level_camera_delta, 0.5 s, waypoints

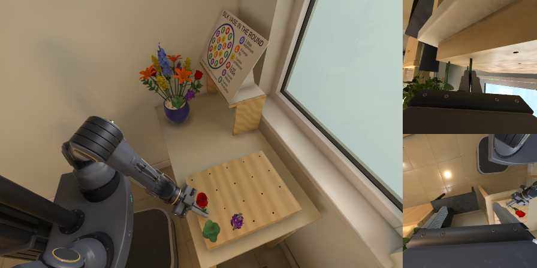R -155 398 -113, 0 100 0, -20 0 98, 110. L -29 766 223, 80 50 -33, 38 0 93, 5. Base. Camera 806, -4 77 63, 100 6 0

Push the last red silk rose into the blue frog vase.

R500500500 L500445507500498499495 B500500500
